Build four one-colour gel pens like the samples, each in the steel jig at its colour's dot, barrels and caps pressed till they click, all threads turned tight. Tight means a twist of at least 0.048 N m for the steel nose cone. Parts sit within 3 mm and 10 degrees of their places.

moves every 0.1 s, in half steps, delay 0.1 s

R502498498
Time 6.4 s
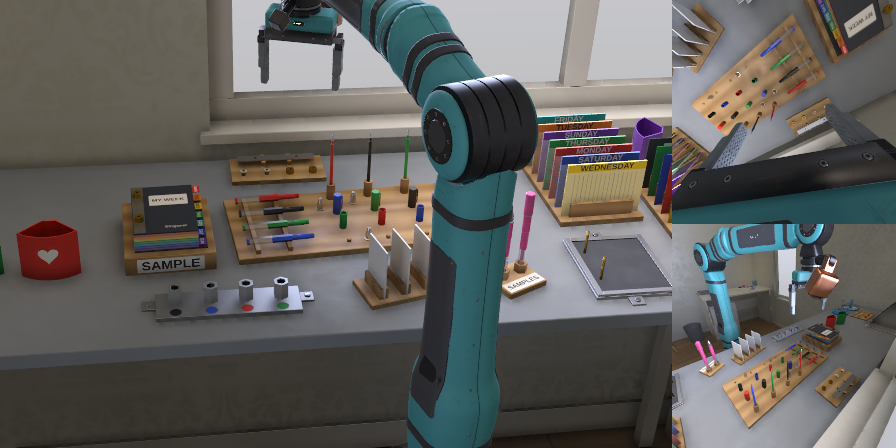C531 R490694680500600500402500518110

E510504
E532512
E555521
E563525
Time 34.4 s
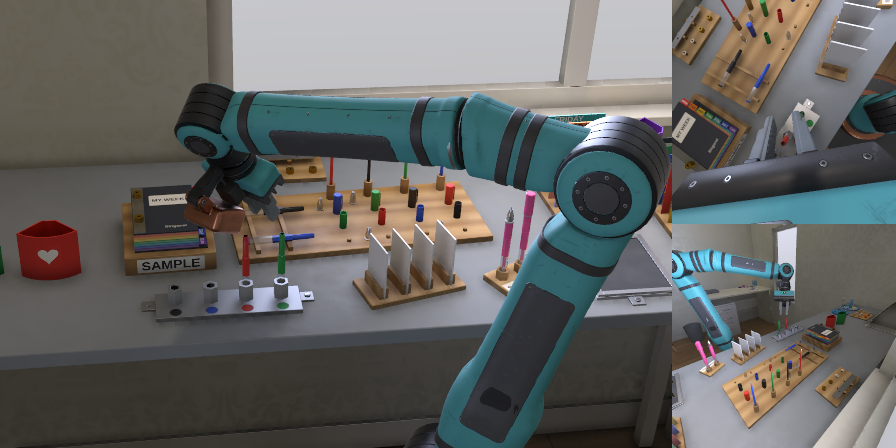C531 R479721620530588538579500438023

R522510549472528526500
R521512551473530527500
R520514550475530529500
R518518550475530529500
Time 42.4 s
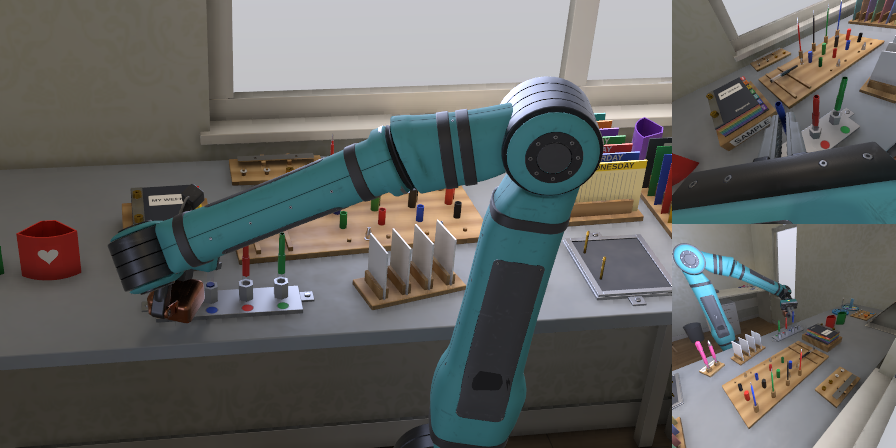C531 R457730611527543586596500470008

hold
hold
R502506499
R502514499
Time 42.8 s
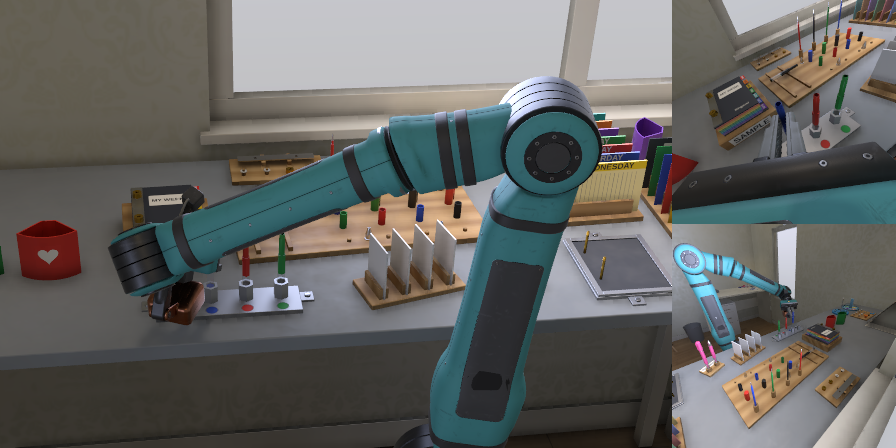C531 R457730611527543586596500470008

R501526497
R501532497
R501532497
R501526497
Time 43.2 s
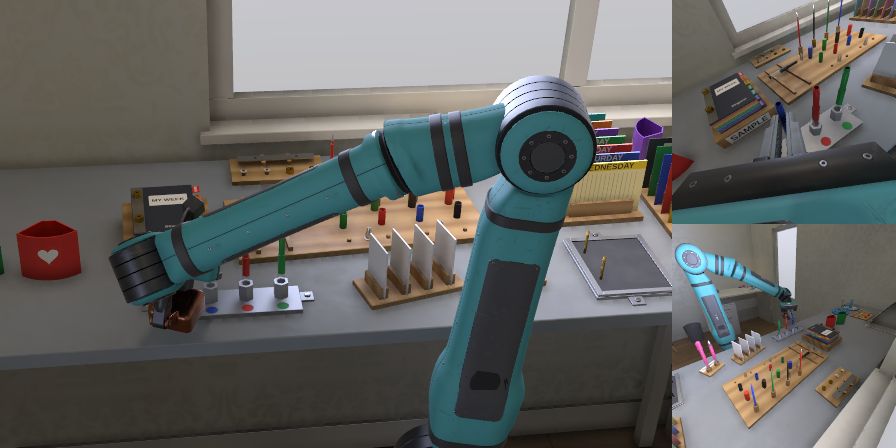C531 R457734611527542587596500470008

R502520499
hold
hold
R502502499
R502498499
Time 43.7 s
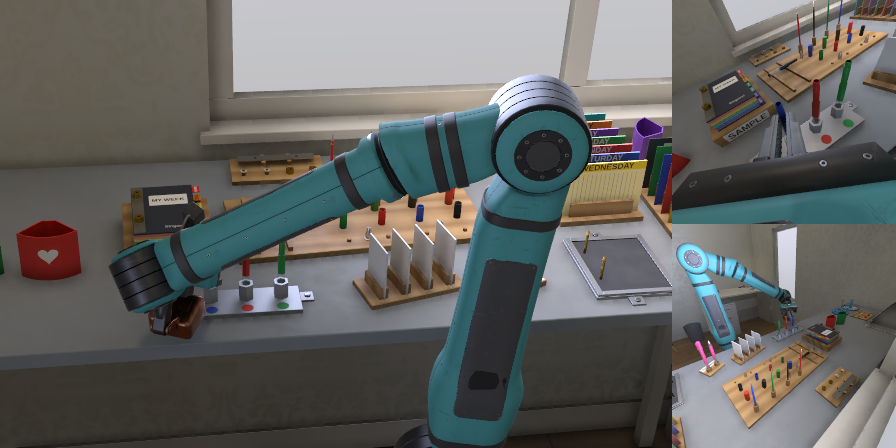C531 R457736611527542587596500470008

R502496499
hold
hold
hold
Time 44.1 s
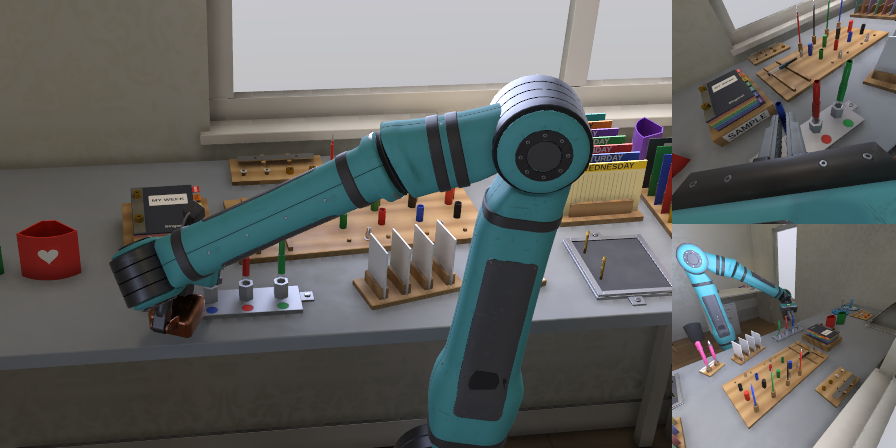C531 R457736612527543586596500470008

R501496497502500499512
hold
hold
hold
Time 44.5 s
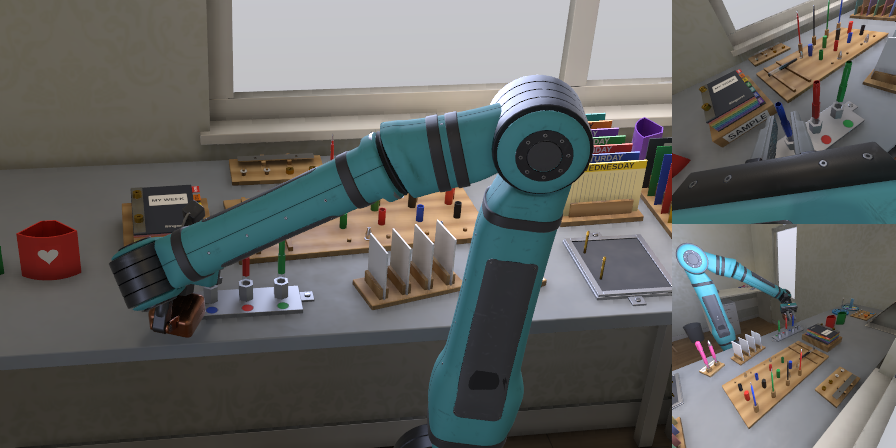C531 R457736611527542587596500471020

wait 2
R497482482498502501500
R492464469494504502503
R496444466485510505500
R501434477474518510500
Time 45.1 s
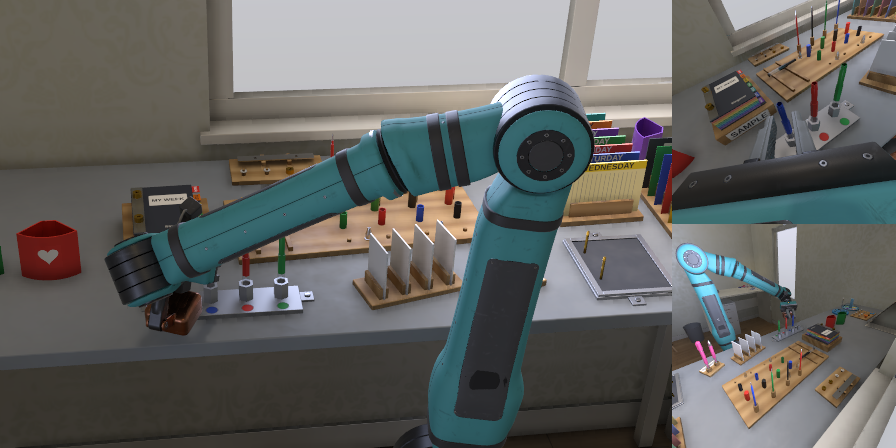C531 R456733609528544585595500469023

R513434500466524513500
R523440522465526515500
R531454544466526516500
R535468557466526518500
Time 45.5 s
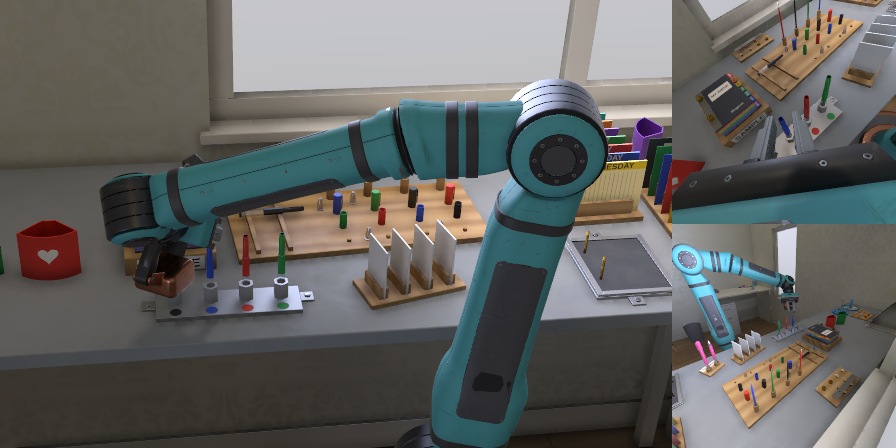C531 R458722609534561571590500457023

R536480563468528521500
R537488567469528522500
R536494567469526521500
R534500569469526523500
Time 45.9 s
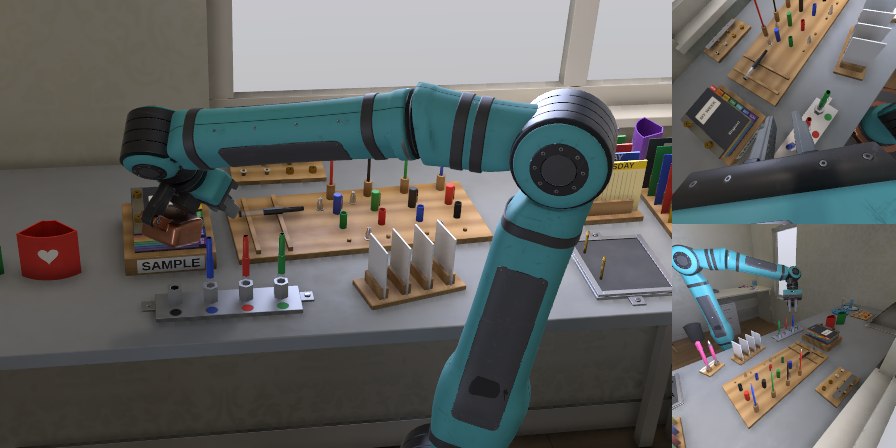C531 R463719619536576554583500444023

R532504568470526524500
R530508568473526527500
R531508568474526528500
R531510566475526529500
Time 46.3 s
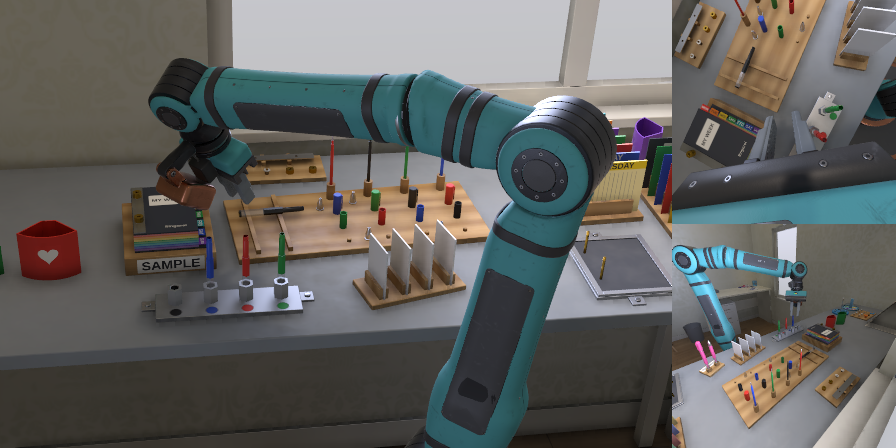C531 R469721632530590531572500431023

R531512568474526528500
R529514568476526529500
R526518570477526530500
R526520570478526531500
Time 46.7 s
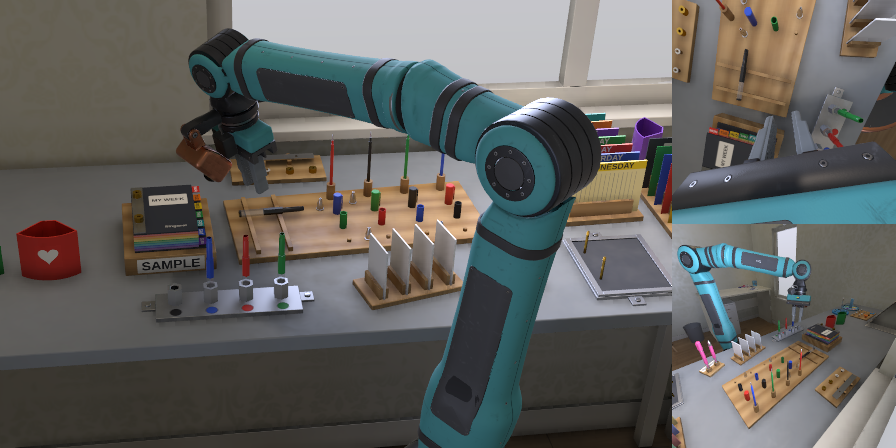C531 R474723644517598513561499421023

R526520569481526533500
R526522568482528534500
R525524570483528534500
R523528568483526534500
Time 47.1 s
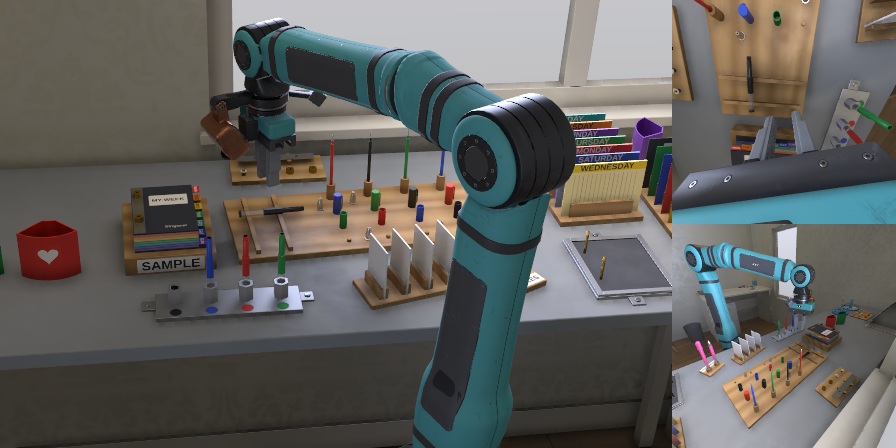C531 R478727656499600499548499412023

R523532568483526536500
R522536566485526537500
R520542561489526537500
R516550553491526535500
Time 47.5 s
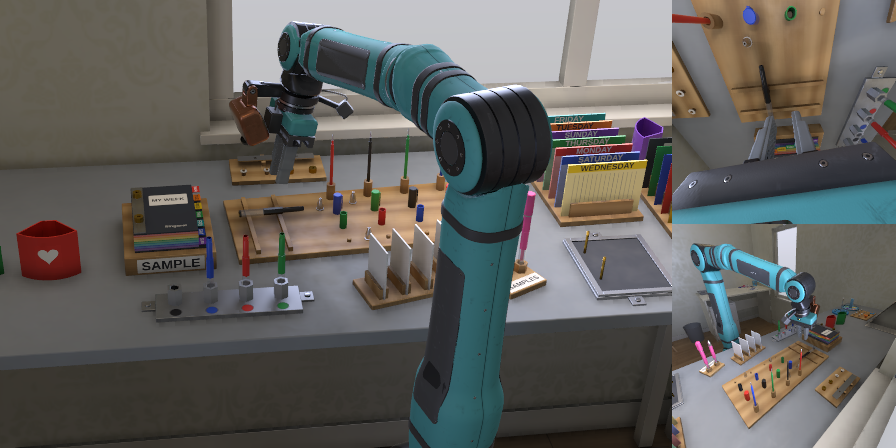C531 R482733668477597491534499406023

R511556537494522530500
R506558521496516522500
R502540509496510514500
R502520500499504506500
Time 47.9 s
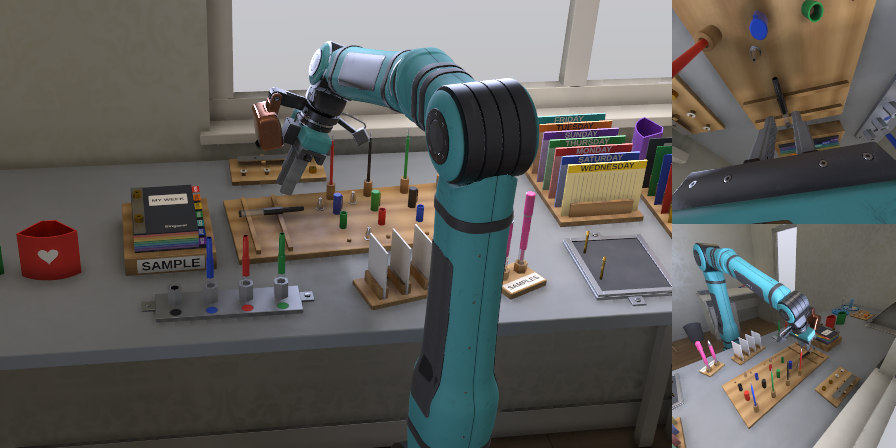C531 R483743674461591490522499403023

hold
hold
R500498498
hold
R500510498
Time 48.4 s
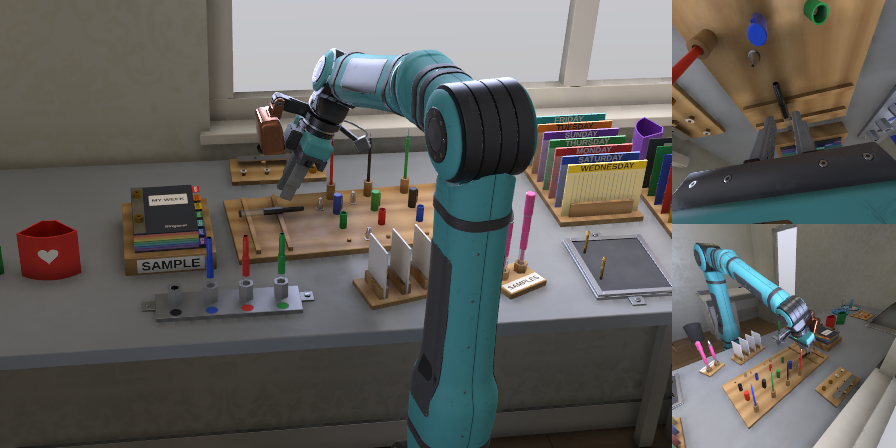C531 R483744674459591490521499402023

R500530498502500500500
R501542496
R500540498
R500526498
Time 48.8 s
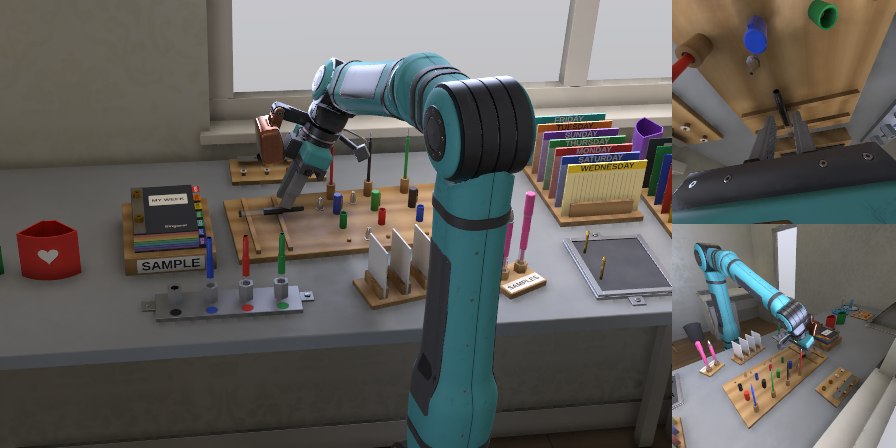C531 R483749674459591491521500402023

R500516498
hold
R500502498
R502500498
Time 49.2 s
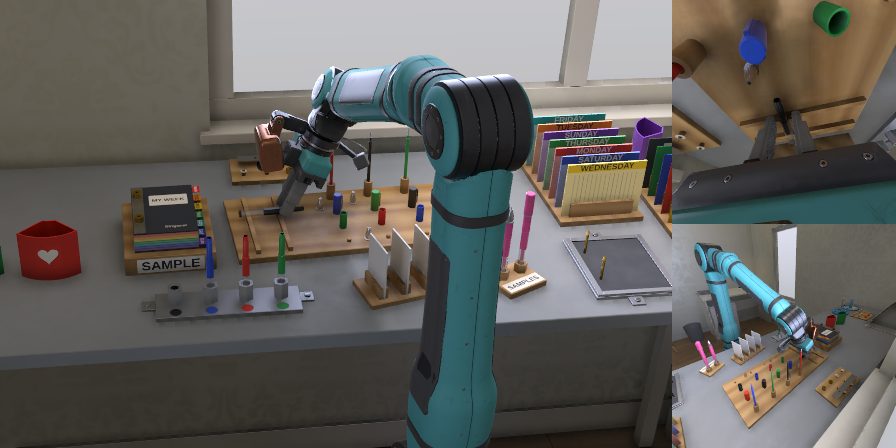C531 R483752674459591491521500402023

R502500498500500500477
hold
hold
hold
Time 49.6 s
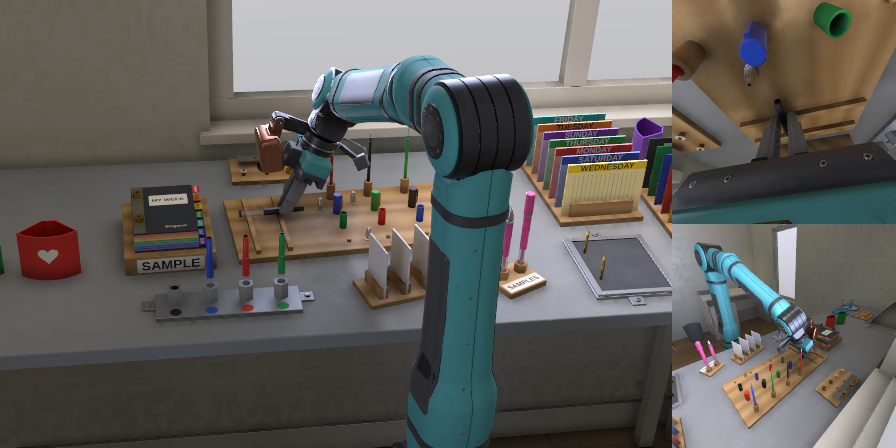C531 R483753674459591491521500402012

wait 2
R500496498500500500510
R500496498500500500507
hold
R500498498
R502498498
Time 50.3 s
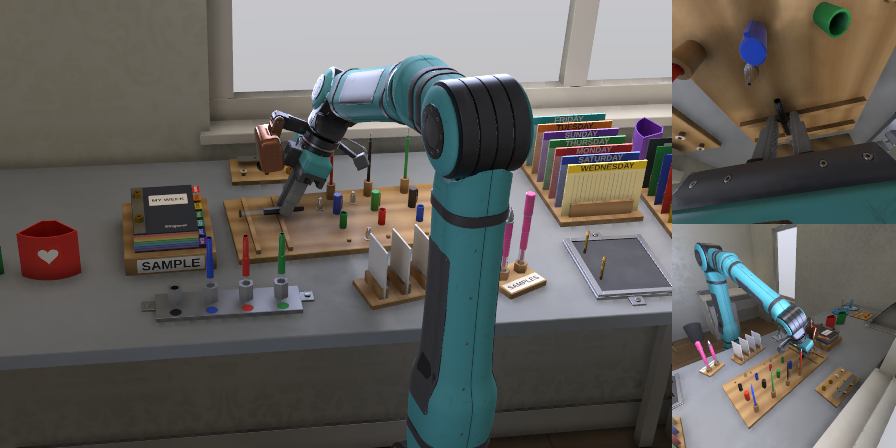C531 R483753674459591491521500402018

R506496499
R508496500
hold
hold
hold
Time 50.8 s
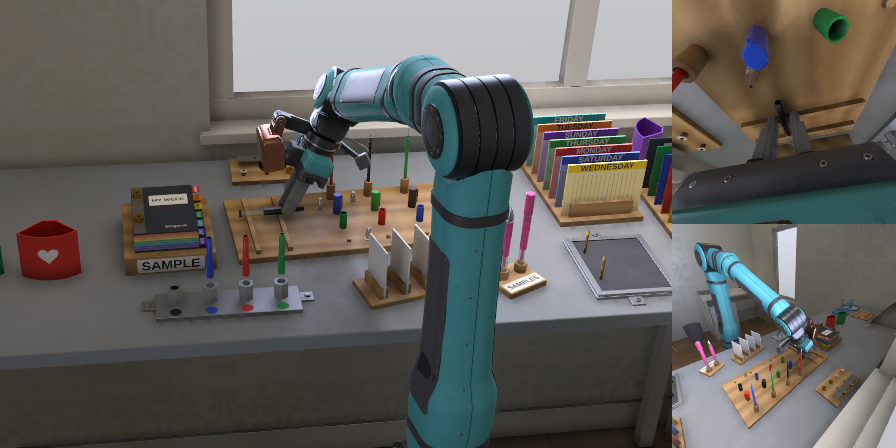C531 R484753674459591491521500402018

R500498498502500500482
hold
hold
hold
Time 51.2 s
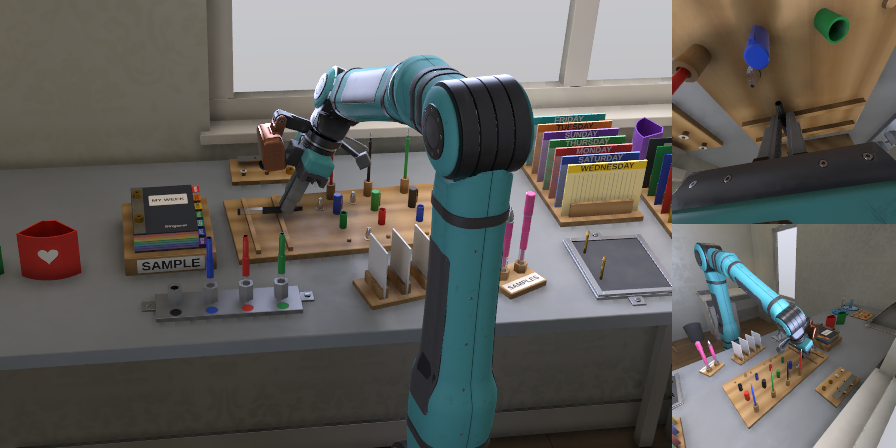C531 R484752675459591492521501402009

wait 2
R500474498500498498500
R503450497501496494500
R502422492504492482500
R501412486507486471500
